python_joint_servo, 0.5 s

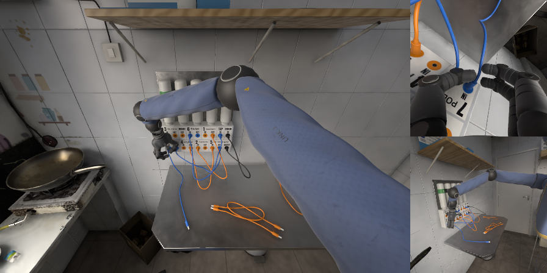R joints 107 -19 -118 65 -67 8 45, 858 332 198, 34 -6 -94, -60 76 -26, 8, tips 0 -16 159, 15 15 161, -15 15 160. Torso joints 713. Base. Head 7 31. Camera 147 12 773, 85 11 -52, 13 -99 0
arm.servo_j([1.865, -0.323, -2.066, 1.138, -1.167, 0.142, 0.792])
arm.gripper.move(0.008)
arm.move_thumb(0.000, -0.016, 0.159)
arm.move_index(0.015, 0.015, 0.161)
arm.move_middle(-0.015, 0.015, 0.160)
torso.move(0.713)
base.move(0.000, 0.000, 0.000)
head.move(0.130, 0.537)

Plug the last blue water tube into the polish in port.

arm.servo_j([1.856, -0.335, -2.076, 1.091, -1.164, 0.156, 0.762])
arm.gripper.move(0.000)
arm.move_thumb(0.000, -0.011, 0.159)
arm.move_index(0.015, 0.013, 0.160)
arm.move_middle(-0.015, 0.007, 0.160)
head.move(0.129, 0.538)
